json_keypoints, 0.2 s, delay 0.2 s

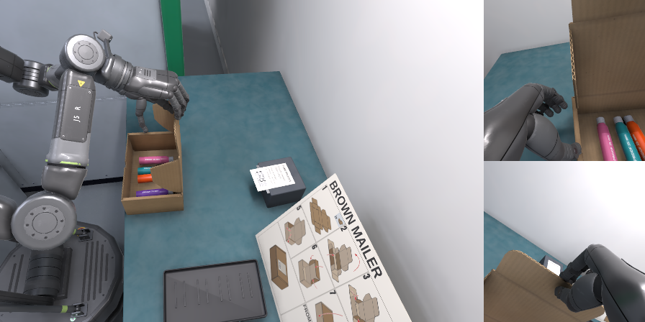R 560 5 1149, 33 -2 -94, 94 -5 33, 0, tips 15 37 124, 21 49 125, 5 51 123, -13 50 123, -28 53 110. L 503 141 955, 10 -44 -89, -98 -22 -1, 60, tips 15 -9 124, 21 -84 125, 4 -84 125, -12 -84 122, -28 -87 109. Base. Camera 549 -560 1671, 20 58 -79, 97 -21 9
{"right": {"points": [520.8, 6.6, 1262.2, 550.6, 5.2, 1145.5, 569.5, 4.1, 1152.1], "thumb": [15.3, 37.2, 123.7], "index": [20.8, 49.4, 125.3], "middle": [5.0, 50.6, 123.3], "ring": [-12.7, 50.1, 122.6], "little": [-28.2, 53.3, 109.8]}, "left": {"points": [490.8, 194.8, 1061.5, 464.2, 132.8, 954.6, 542.1, 150.0, 955.0], "thumb": [15.4, -9.4, 124.5], "index": [20.8, -83.9, 125.1], "middle": [4.4, -84.4, 125.3], "ring": [-12.5, -84.5, 121.6], "little": [-27.5, -87.0, 109.3]}, "base": [0.0, 0.0, 0.000]}

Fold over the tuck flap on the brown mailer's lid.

{"right": {"points": [477.9, 9.3, 1245.2, 537.1, 6.0, 1140.4, 554.0, 5.0, 1152.0], "thumb": [19.0, 70.4, 107.7], "index": [19.4, 31.7, 117.1], "middle": [4.1, 45.7, 121.4], "ring": [-11.3, 43.2, 119.7], "little": [-27.2, 50.3, 108.8]}, "left": {"points": [489.8, 193.9, 1057.7, 463.8, 132.3, 950.3, 542.0, 149.7, 951.2], "thumb": [12.3, -9.2, 124.5], "index": [20.8, -84.1, 125.1], "middle": [4.4, -84.1, 125.3], "ring": [-12.4, -84.7, 121.6], "little": [-27.4, -86.4, 109.3]}, "base": [0.1, 0.0, 0.000]}
